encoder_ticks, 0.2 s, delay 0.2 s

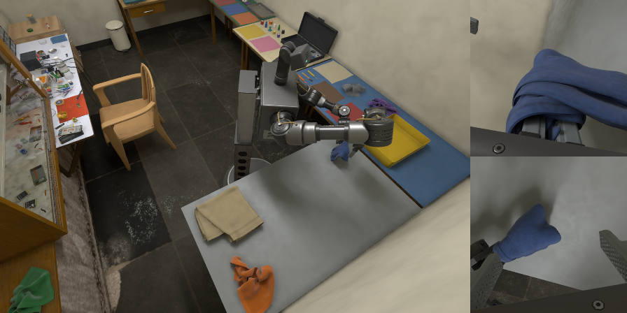R joints 116 19 -123 105 -57 18 21, 521 -147 986, 1 7 -100, -45 -89 -6, 110. L joints 44 10 -46 65 -62 19 119, 525 -86 870, -12 -97 -19, -15 21 -97, 7. Torso joints 732. Base. Camera -115 -977 2038, -3 56 -83, 100 7 1
3372,2262,648,3238,1403,2257,2292,110,2547,2158,1528,2785,1344,2265,3405,7,732,0,0,2048

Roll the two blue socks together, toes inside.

3331,2272,641,3262,1457,2203,2151,110,2504,2174,1529,2850,1356,2227,3396,9,732,0,0,2048
